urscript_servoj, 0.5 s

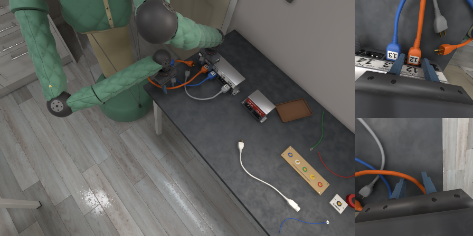R joints 55 4 -87 112 -138 98 72, 488 270 46, 22 12 -97, 48 -88 0, 40. L joints 108 -9 133 136 -72 -50 -13, 405 512 74, 0 0 -100, -91 -40 0, 47. Torso joints 724. Base. Camera 1079 91 1053, -37 16 -91, 26 96 6
servoj([0.9617, 0.0696, -1.5196, 1.9548, -2.4001, 1.7148, 1.2558]) # right
rq_move(161) # right
servoj([1.8885, -0.1530, 2.3141, 2.3759, -1.2612, -0.8762, -0.2312]) # left
rq_move(145) # left
set_torso([0.724])
set_base([0.000, 0.000, 0.0000])

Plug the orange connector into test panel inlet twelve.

servoj([1.1362, 0.0511, -1.5043, 2.0493, -2.2125, 1.7617, 1.3808]) # right
rq_move(85) # right
servoj([2.0540, -0.2116, 2.2045, 2.4393, -1.4974, -0.8875, -0.1160]) # left
rq_move(85) # left
set_base([0.000, 0.000, -0.0002])
